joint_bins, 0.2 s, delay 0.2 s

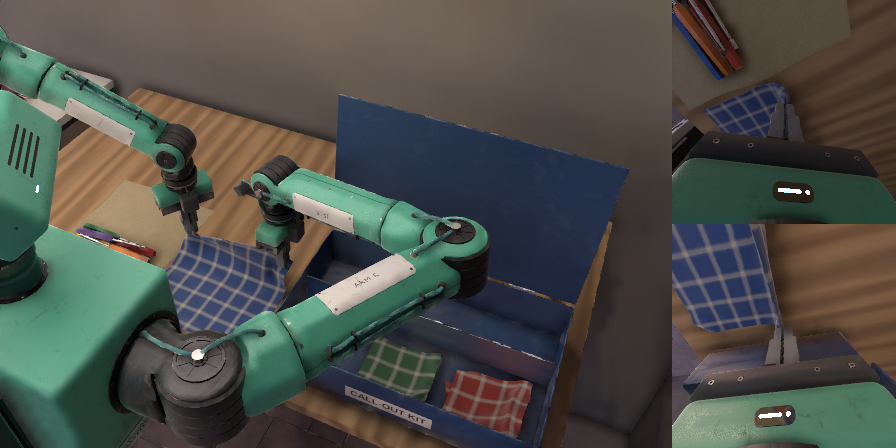R joints 90 34 -98 112 -93 82 -12, 513 -101 86, 0 0 -100, 100 1 0, 2. L joints 112 29 -126 113 100 -61 130, 513 122 85, 0 0 -100, 82 -57 0, 3. Torso joints 590. Base. Camera -251 -576 1041, 65 31 -69, 43 -90 1

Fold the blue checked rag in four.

123 124 126 115 125 124 119 0 120 125 128 115 126 130 121 13 128 128 128 128
